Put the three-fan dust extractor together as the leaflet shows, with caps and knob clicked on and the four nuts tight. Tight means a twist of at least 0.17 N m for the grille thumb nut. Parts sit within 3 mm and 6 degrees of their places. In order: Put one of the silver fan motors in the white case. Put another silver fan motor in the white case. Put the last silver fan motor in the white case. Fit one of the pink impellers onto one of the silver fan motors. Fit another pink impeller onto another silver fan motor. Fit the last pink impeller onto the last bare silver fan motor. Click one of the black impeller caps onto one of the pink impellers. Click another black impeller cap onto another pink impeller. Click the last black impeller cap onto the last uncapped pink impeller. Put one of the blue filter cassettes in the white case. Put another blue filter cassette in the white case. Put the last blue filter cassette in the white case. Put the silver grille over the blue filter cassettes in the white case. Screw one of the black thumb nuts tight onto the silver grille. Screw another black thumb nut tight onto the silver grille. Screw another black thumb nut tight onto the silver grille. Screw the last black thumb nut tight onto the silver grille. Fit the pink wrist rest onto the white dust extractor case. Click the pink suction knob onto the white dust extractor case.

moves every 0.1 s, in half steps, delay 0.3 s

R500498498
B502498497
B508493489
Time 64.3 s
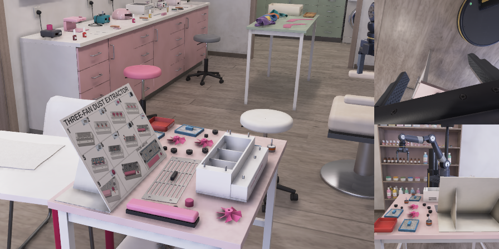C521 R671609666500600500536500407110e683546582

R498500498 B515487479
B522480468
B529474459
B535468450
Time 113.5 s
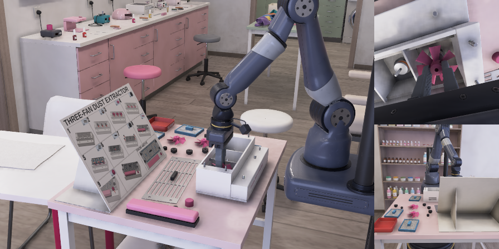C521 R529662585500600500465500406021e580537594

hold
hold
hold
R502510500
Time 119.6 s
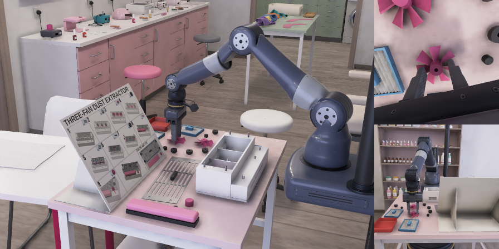C521 R492678677500600500469500405040e552571640

hold
hold
hold
hold
hold
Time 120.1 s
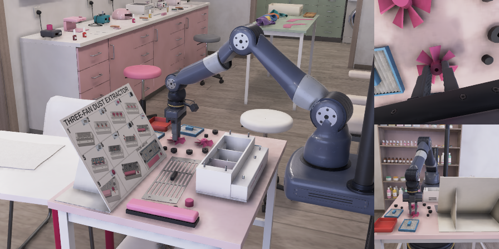C521 R492677677500600500469500405021e552571640

hold
R509482493
R520464483
R537450464
R549450452
R537466466
R514488488
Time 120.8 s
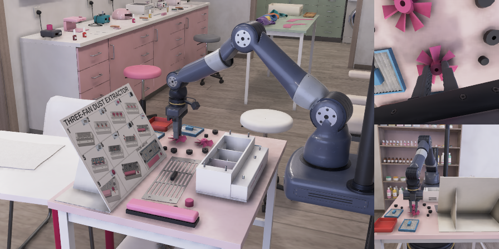C521 R495673675500600500469500405020e556563637

hold
hold
R530478471500502500500
R560460444
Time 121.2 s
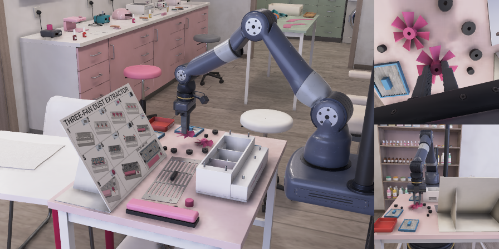C521 R501667669500600500469500405020e560558634

R571452433500502500500
R569454433
R569454433500502498500
R571454435
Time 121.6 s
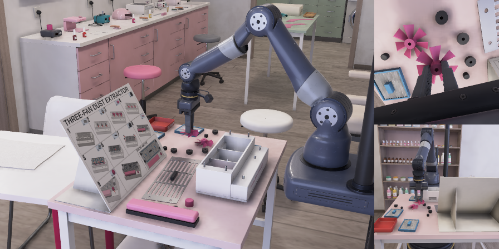C521 R509662661499600500468500405020e569548627

R571456435498502500500
R571458433498502500500
R572464430
R571474433500502498500
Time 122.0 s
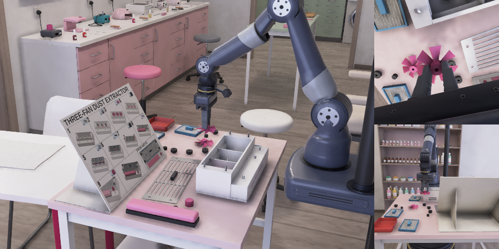C521 R524652647500600501467501406020e584537617

R564494440
R551516452
R534534469
R514542486
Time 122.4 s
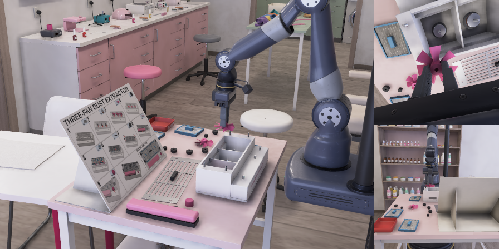C521 R537645633499600501465500406020e597531609

R505530495
hold
hold
hold
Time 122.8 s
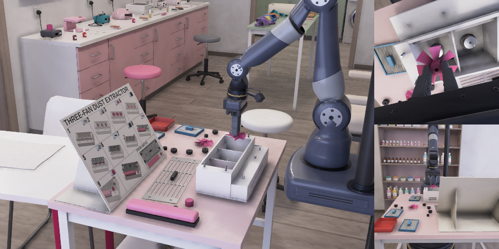C521 R545652626500600500465500406020e598531607

hold
hold
R498500502
hold
R500500502
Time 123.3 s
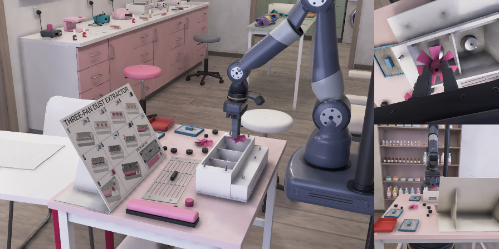C521 R545653626500600500465500406020e599531607

hold
hold
R500514502
R500530502
R500538500
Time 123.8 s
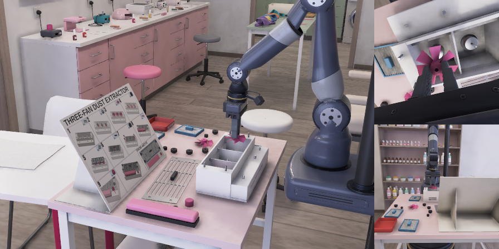C521 R545653626500600500465500406020e598531607

R502536500
R502524500
R500512502
R500508500
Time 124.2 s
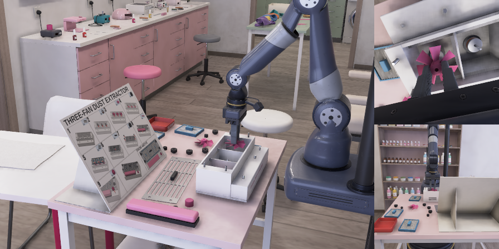C521 R545660626500600500465500406020e592533610

R500508500
R502508500
R502508502
hold
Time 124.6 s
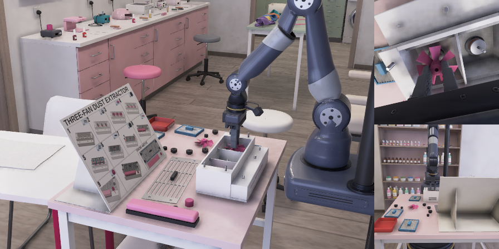C521 R544663626500600500465500406020e589534610

R500502500
hold
hold
R502510500
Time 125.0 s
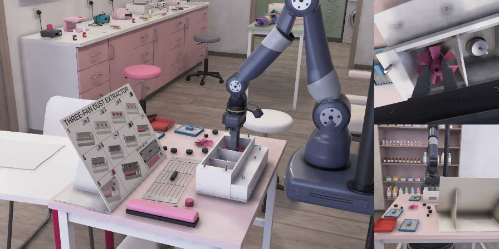C521 R544664626500600500465500406020e588534611

R502520500
R502524502
R500522502
R500512500
